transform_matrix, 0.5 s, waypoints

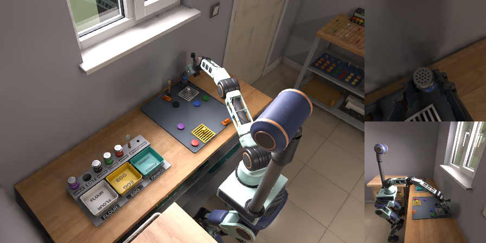R 793 -378 77, 60 -14 -79, -24 -97 -1, 41. Base. Camera -187 792 1364, 42 -50 -76, -74 -67 4
matrix: 0.762 -0.238 0.602 0.793 -0.191 -0.971 -0.142 -0.378 0.619 -0.007 -0.785 0.077; gripper: 0.041
base: 0.000 0.000 0.000

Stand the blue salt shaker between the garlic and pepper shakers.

matrix: 0.763 -0.238 0.602 0.772 -0.190 -0.971 -0.143 -0.373 0.618 -0.006 -0.786 0.116; gripper: 0.032
